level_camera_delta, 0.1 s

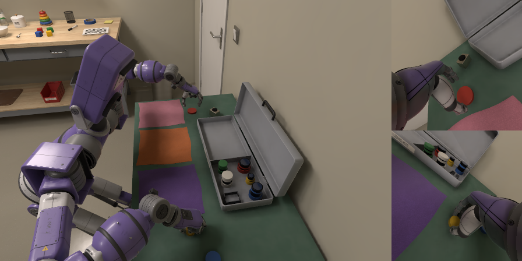R -20 799 423, 0 100 0, 97 0 25, 26, tips 15 26 124, 24 66 125, 5 67 125, -10 41 60. L -23 762 1149, -1 100 -1, -99 -1 -17, 68, tips 15 -5 125, 23 -88 125, 7 -88 125, -10 -40 66. Base. Camera 1613, 0 64 77, 100 0 0

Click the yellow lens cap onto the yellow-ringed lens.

R500497499500500500485t503531488i498485495m500485494r500500497 L500500500t500500500i500500500m500500500r500500500 B500500500
